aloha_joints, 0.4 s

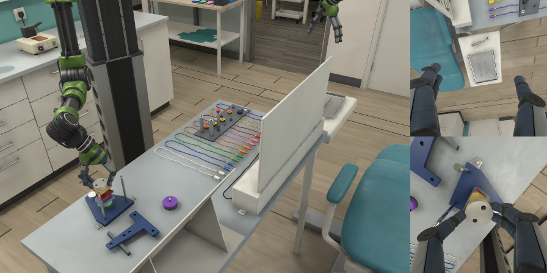R joints 23 5 90 39 -87 101, 503 -325 115, 0 0 -100, -56 -83 0, 42, tips 0 -30 145, 12 29 147, -12 29 146. L joints 50 81 3 -29 -112 -48, 472 758 395, -1 0 -100, -99 -10 1, 126, tips 0 75 145, 12 -74 147, -12 -74 147. Torso joints 826. Base. Camera 1492 -518 909, -71 44 -55, 55 83 -3
[0.868, 1.409, 0.051, -0.503, -1.961, -0.840, 1.00, 0.000, 0.075, 0.145, 0.012, -0.074, 0.147, -0.012, -0.074, 0.147, 0.409, 0.087, 1.567, 0.689, -1.516, 1.763, 0.34, 0.000, -0.030, 0.145, 0.012, 0.029, 0.147, -0.012, 0.029, 0.146, 0.826, 0.000, 0.000, 0.000]

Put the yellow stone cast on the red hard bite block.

[0.868, 1.409, 0.051, -0.503, -1.961, -0.839, 1.00, 0.000, 0.075, 0.145, 0.012, -0.074, 0.147, -0.012, -0.074, 0.147, 0.403, 0.086, 1.548, 0.681, -1.494, 1.751, 0.22, 0.000, -0.015, 0.141, 0.012, 0.015, 0.143, -0.012, 0.016, 0.143, 0.826, 0.000, 0.000, 0.000]
